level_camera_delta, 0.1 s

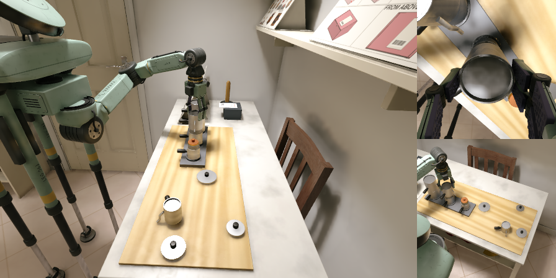R -49 399 883, 0 100 0, 76 0 -65, 66. Base. Camera 584, 1 52 86, 100 -3 0

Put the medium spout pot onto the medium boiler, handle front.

R500502500500500500491 B500500500
